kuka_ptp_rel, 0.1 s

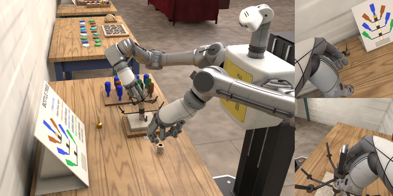R joints 48 55 -22 112 121 -96 -13, 487 -193 936, -44 3 -90, 2 100 2, 24, tips 15 27 135, 27 67 137, 7 68 135, -11 47 60. L joints 96 98 -76 120 -87 64 -123, 512 286 1053, 0 -22 -98, -100 -9 2, 46, tips 13 -19 134, 26 -82 136, 7 -82 136, -11 -44 71. Torso joints 595. Base. Camera 738 970 1577, -21 -85 -48, -97 23 1

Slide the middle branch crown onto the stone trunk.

R: PTP_REL {A1 2.38, A2 -0.15, A3 0.22, A4 -2.33, A5 1.02, A6 -1.32, A7 0.48}
R: GRIP(30.6)
R: SET_thumb({thumb_x -0.6, thumb_y -3.1, thumb_z 0.0})
R: SET_index({index_x -0.4, index_y 3.7, index_z -0.4})
R: SET_middle({middle_x 0.0, middle_y 3.2, middle_z 0.0})
R: SET_ring({ring_x 0.0, ring_y -0.3, ring_z 1.2})
L: PTP_REL {A1 -1.72, A2 -1.66, A3 -0.14, A4 1.09, A5 -0.21, A6 -2.95, A7 -1.17}
